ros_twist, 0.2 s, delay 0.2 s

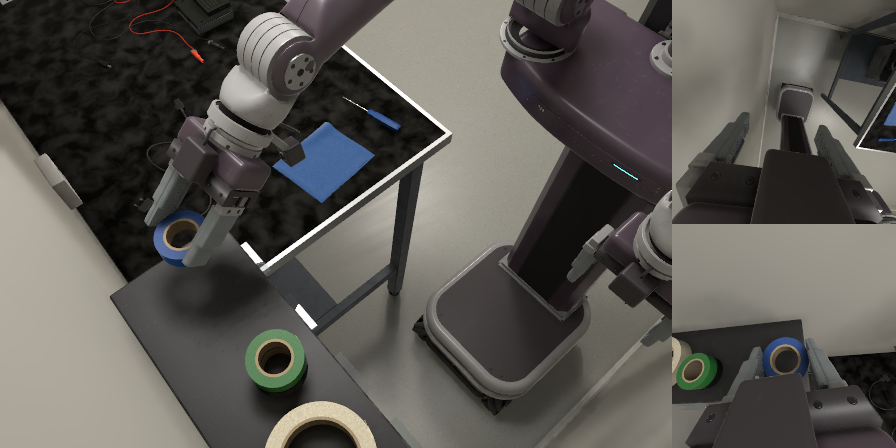R 748 -166 77, 76 6 -65, 8 -100 1, 60. L 395 189 -11, 0 0 -100, 0 -100 0, 94. Camera 790 185 606, -30 -41 -86, -77 64 -3

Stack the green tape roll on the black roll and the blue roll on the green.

right_twist: {linear: {x: 0.001, y: 0.057, z: 0.004}, angular: {x: 0.00, y: 0.02, z: 0.06}}
right_gripper: {position: 0.050}
left_twist: {linear: {x: 0.000, y: 0.000, z: 0.000}, angular: {x: 0.00, y: 0.00, z: 0.00}}
left_gripper: {position: 0.094}
